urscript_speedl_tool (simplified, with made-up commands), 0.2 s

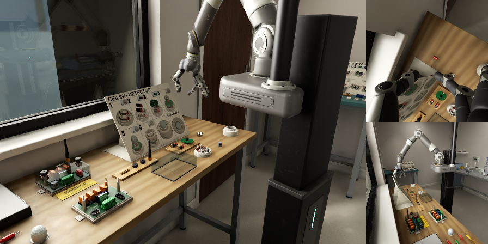R 12 324 1479, -20 97 13, 96 22 -18, 36, tips 0 -31 176, 30 124 157, 0 28 178, -30 124 157. Base. Camera 550, 0 32 95, 100 -1 0

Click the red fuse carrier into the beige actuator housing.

speedl(in_tool([0.027, 0.047, 0.206, -0.79, -0.27, 0.79]), a=5)
rq_move(197)
set_thumb([0.000, 0.000, 0.000])
set_index([0.000, 0.000, 0.000])
set_middle([0.000, 0.000, 0.000])
set_ring([0.000, 0.000, 0.000])
set_base([0.000, 0.000, 0.00])
